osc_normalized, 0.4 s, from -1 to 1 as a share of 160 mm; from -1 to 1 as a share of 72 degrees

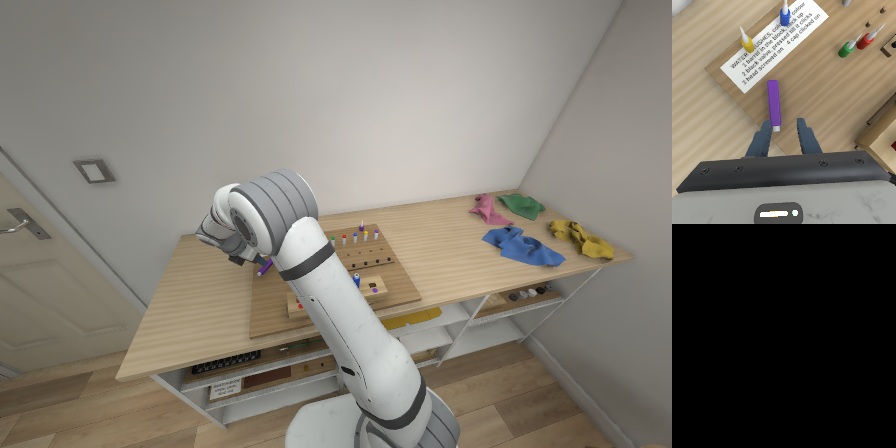R 585 288 98, 29 -30 -91, -60 -79 7, 36. Base. Camera 8 133 679, 77 -16 -62, -20 -98 0

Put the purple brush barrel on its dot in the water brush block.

[0.043, 0.078, -0.112, 0.024, -0.034, -0.004, 0.34, 0.000, 0.000, 0.000]
